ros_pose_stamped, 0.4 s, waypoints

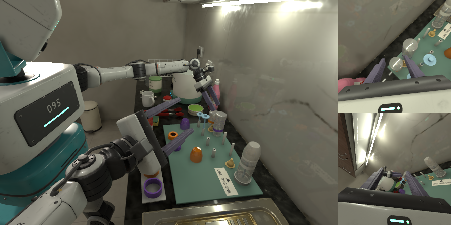R 489 31 345, 55 84 0, 47 -31 -83, 80. L 664 503 142, 55 -26 -80, -43 -90 0, 68. Base. Camera 498 -359 589, -9 86 -51, 99 12 3
right_pose: {position: {x: 0.4893, y: 0.0312, z: 0.3452}, orientation: {x: -0.708, y: -0.005, z: -0.390, w: 0.589}}
right_gripper: {position: 0.0796}
left_pose: {position: {x: 0.6644, y: 0.5030, z: 0.1424}, orientation: {x: 0.924, y: -0.211, z: 0.312, w: 0.070}}
left_gripper: {position: 0.0677}
base: {forward: 0.0000, left: 0.0000, turn_left: 0.000}

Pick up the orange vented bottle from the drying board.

right_pose: {position: {x: 0.5044, y: 0.0188, z: 0.3538}, orientation: {x: -0.698, y: 0.069, z: -0.374, w: 0.606}}
left_pose: {position: {x: 0.6643, y: 0.5030, z: 0.1425}, orientation: {x: 0.924, y: -0.211, z: 0.312, w: 0.070}}
base: {forward: -0.0002, left: 0.0000, turn_left: 0.000}
